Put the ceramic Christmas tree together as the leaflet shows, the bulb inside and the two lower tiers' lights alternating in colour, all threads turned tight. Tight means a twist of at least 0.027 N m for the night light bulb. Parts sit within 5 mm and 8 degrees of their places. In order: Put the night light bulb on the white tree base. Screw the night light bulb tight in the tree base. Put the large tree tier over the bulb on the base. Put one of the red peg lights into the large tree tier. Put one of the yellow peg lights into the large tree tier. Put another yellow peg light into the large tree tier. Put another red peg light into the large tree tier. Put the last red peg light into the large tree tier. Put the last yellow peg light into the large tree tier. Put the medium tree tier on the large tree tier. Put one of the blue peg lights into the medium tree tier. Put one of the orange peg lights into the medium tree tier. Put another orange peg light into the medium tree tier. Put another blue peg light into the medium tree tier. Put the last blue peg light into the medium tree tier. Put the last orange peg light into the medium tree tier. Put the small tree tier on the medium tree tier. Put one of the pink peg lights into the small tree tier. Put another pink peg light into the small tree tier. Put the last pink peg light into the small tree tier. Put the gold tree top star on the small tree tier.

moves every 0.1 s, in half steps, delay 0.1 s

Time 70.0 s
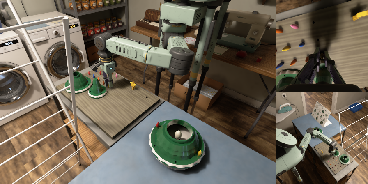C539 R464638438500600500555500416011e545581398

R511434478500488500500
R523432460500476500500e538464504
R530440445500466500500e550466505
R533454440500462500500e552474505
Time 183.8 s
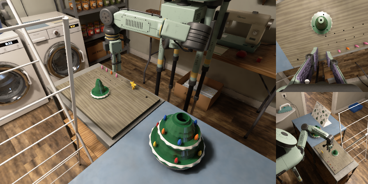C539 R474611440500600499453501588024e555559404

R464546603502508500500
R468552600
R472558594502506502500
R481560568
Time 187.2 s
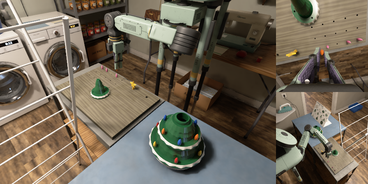C539 R476618455499600500444499583010e550562403

R566466410498464498500e610500511
R566468412500462498500e603500518
R566470412500460498500e597502523
R563474415498460498500e589502525
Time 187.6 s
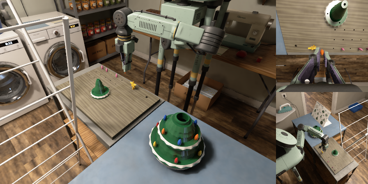C539 R489611437499600501425499566010e573562405

R563476415498460500500e580502529
R561478417498460500500e571502530
R564480413500460500500e565504530
R564480413500462498500e557500531
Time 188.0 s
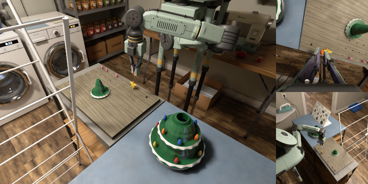C539 R502606419499600500409499542010e591563410

R566482412498460498500e551496531
R564484413498462498500e543498528
R564484411498462500500e538500524
R566488410498464500500e532504521
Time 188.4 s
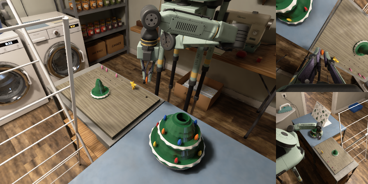C539 R515602401500600501401500515010e602563416

R569490408498464500500e526500520
R566494410498468498500e517500514
R569496406498470498500e512502509
R567506408498474500500e509508504
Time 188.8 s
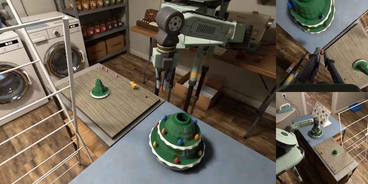C539 R529600383500600501400500490010e607564420

R563516415498480500500e508510502
R549528433498488500500
R532536456498494500500
R515528477
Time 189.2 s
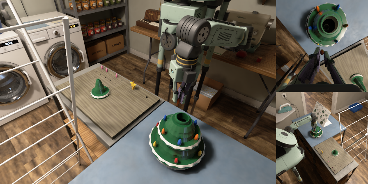C539 R542602365500600501403500475010e609566420

hold
hold
hold
R500502500
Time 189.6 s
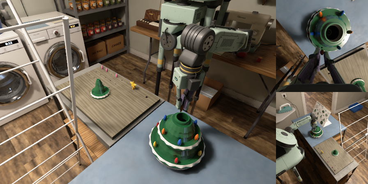C539 R544606362500600500403500475010e609568420

hold
hold
hold
R500518500
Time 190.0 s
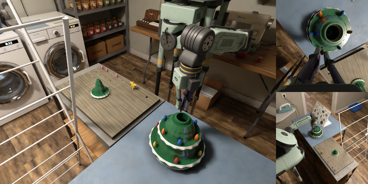C539 R544606362500600500403500475010e609569420

R502536500
R502542500
R500534500
R500520500
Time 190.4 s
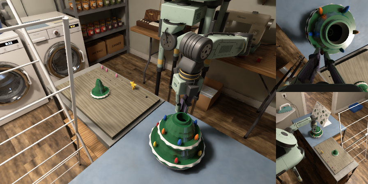C539 R544612362500600500403500475010e611572420

R500508500e502498502
hold
hold
R500502500500500500510
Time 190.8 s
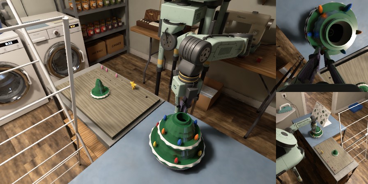C539 R544614362500600500403500475010e611572420

R500502500500500500506
hold
hold
hold
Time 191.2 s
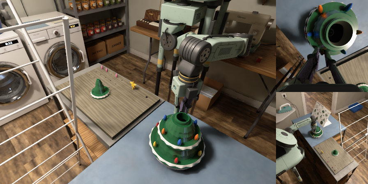C539 R544614362500600500403500475017e611573420

hold
R498476500
R493452505
R469442522500504500500
R440450540500510500539e473468490
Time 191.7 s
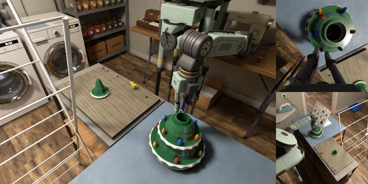C539 R543608363500600500403500475017e610571420

R417466554500516500500e465470484
R405476561500518500500e459472481
R405486563502520500500
R405490563502522500500
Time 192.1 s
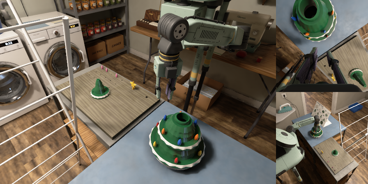C539 R526601375500600499401500486033e604565417

R403496563500524500500e445490472
R400498565500526500500e438486472
R402502565502528500500e434488472
R402504565502528500500e430492473
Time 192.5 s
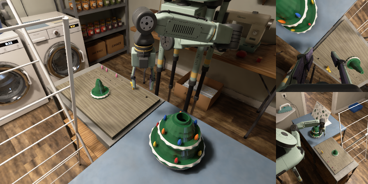C539 R506600388501600500400501503056e592562411

R402506567502528502500e424494473
R402508565500526502500e421496477
R405510563500526502500e414496480
R402514565500524500500e410500483
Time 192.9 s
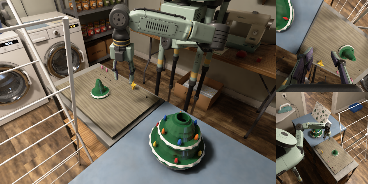C539 R486602402500600500403500523056e576560406

R402518565502524500500e407500486
R402522565500522502500e404502492
R405528561500520502500e407508494
R412536559500516502500e410512499
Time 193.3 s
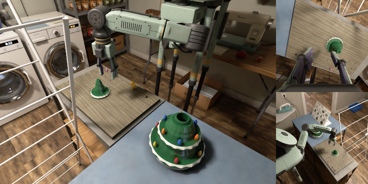C539 R466606416501600500408501538056e556560404

R429544546502510502500e429516499
R450546532
R477530513500502502500
hold
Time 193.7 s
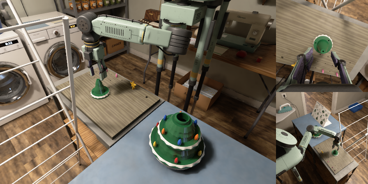C539 R453614425500600500410500544056e541563404

R500500500
hold
hold
R500524500
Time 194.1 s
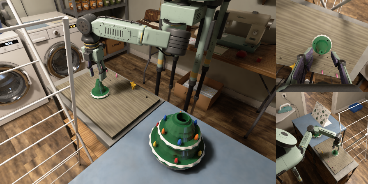C539 R452615425500600500411500545056e540563404

R500548500
R500558500
R502548500500500500470e501518494
R502528500
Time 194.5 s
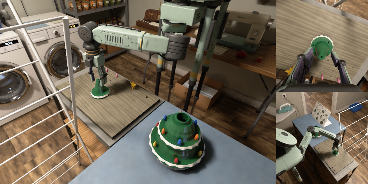C539 R452624425500600500411500545056e540567402

R500510500
hold
hold
R500500500
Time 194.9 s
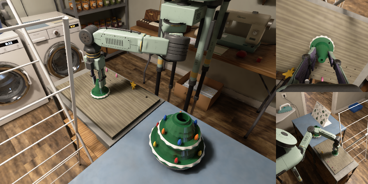C539 R452626425500600500411500545036e540568402

hold
hold
hold
R500492500
R500484500
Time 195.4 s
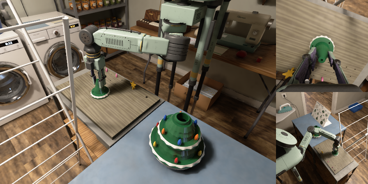C539 R452626425500600500411500545036e540568402

R500474500
R500474500
R500480500
hold
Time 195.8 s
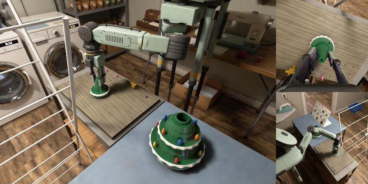C539 R453622425500600500411500545036e540567402

hold
hold
R502490500
R504478499
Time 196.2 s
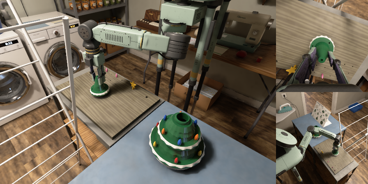C539 R453621425500600500411500545036e540567402

R510468492500502500500
R518462483500504500500e520482504
R528458473500506500500e532482503
R538456465500510500500e541486501
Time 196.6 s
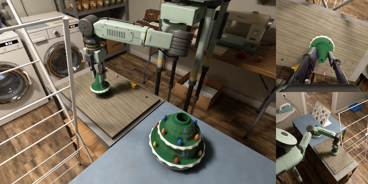C539 R455615422500600500411500546036e542564403

R548458459500512500500e547490500
R553456454500514500500e551492501
R555458453500518498500e551496501
R555460453500520498500e547496502
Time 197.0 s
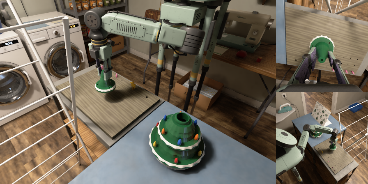C539 R465606414499600500416499554036e552562403

R558464449500520500500e551500503
R558466449500520500500e551502503
R558466449500520498500e544502503
R558466449500522498500e542502505
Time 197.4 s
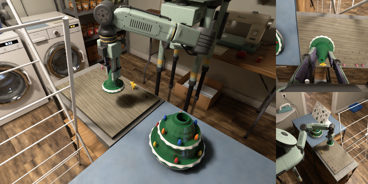C539 R477598403499600500425499566036e563562403

R560468447500524500500e544506505
R560470449498524500500e546488514
R560470447498524500500e547474520
R558470449500524500500e539480519
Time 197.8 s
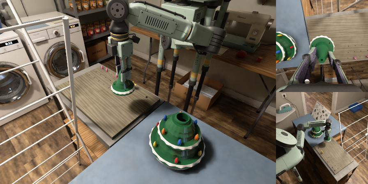C539 R489592392500600500437500578036e572562404

R560472447500524500500e534496511
R558474447500524500500e529506506
R558474447498524500500e527496510
R560476447498522498500e528478520
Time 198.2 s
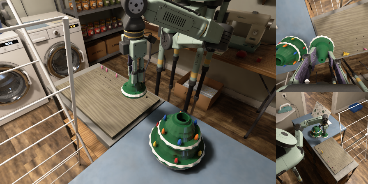C539 R501586381499600501452499588036e580561407

R563476446498522498500e526478520
R560476447500522500500e522492513
R563478446500522500500e517502506
R561480446500520500500e513502505
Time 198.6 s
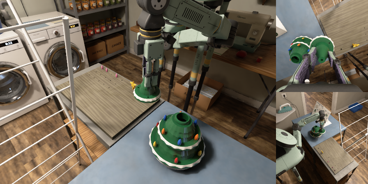C539 R514582370500600501467499594036e585558410

R561482446498518500500e511500504
R563484446498518500500e511498506
R563488446500518500500e507494506
R563490446500516500500e503490507
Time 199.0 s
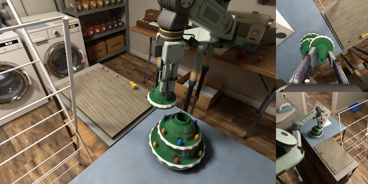C539 R526579358500600500480500598036e587558411

R556496451498512500500e502494502
R550502456498508498500e502500502
R541510464498506498500e502504498
R531518472e506508501
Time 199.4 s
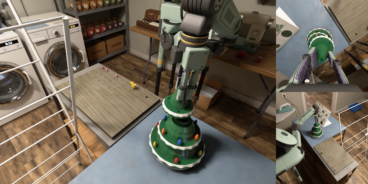C539 R538578348500600501488499599036e588557411

R516524485
R507526495
R502518500
hold
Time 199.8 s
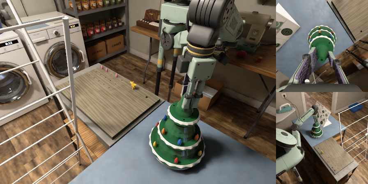C539 R541584345500600500489500599036e589560411

hold
hold
hold
R500512500
R500524500
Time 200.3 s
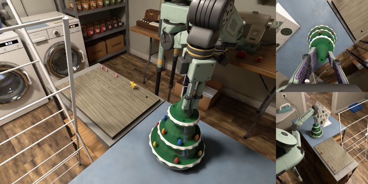C539 R541584345500600500489500599036e590560411

R500530500
R500524502
R502512502
hold
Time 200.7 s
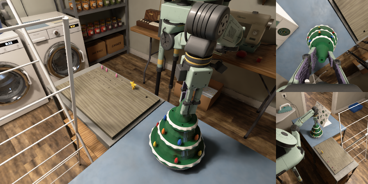C539 R541590345500600500489500599036e592563411

R500500500
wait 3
R500500500500500502510
hold
R500500500500500500500
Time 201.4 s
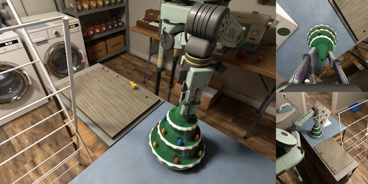C539 R541590346500600500489500599037e592564411

hold
hold
hold
R500478500
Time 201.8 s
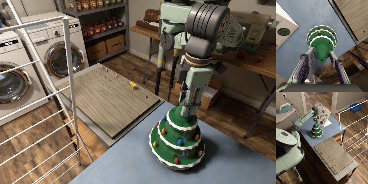C539 R541590346500600500489500599046e592564411

R497454503e485472505
R486440519500502500500e482464506
R470442536500504500500e486466509
R451460559500508500500e498476510
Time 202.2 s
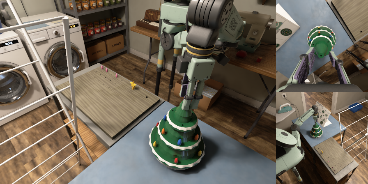C539 R540582347500600500489500599046e590559412

R438480579500510500478e506486509
R434498590500512500500e512496509
R433510592502512500500e509502504
R436518591502514500500e506502501
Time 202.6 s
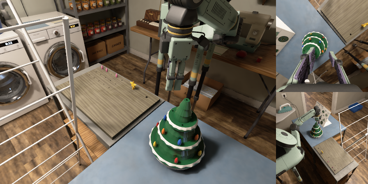C539 R528577362500600499496501600040e591556414

R435526592502516500500e501506496
R438528591502516500500e495510493
R438530591502516500500e491508492
R440534591502518500500e488508491
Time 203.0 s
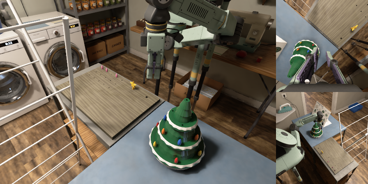C539 R515581381501600499506501600024e591557413

R442536590502518500500e482506488
R441538592502520502500e477508485
R441540594502520502500e471506484
R444542590502518500500e466504485
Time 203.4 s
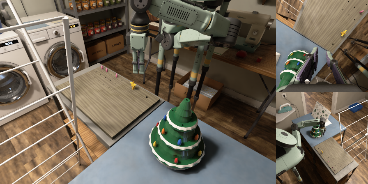C539 R503588400501600499519501598024e588557411

R443544592502518500500e459502483
R446544591502518500500e454502484
R448544589502518500500e448502483
R451546588502518500500e444502484
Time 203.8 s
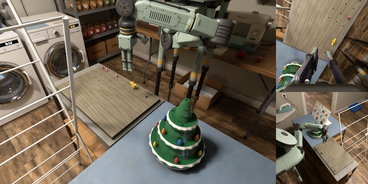C539 R492597419501600499532501595024e579557408

R450550591502518502500e438502485
R450552591502516502500e430508483
R453552588502514500500e415532476
R454558588502514500500e409536478
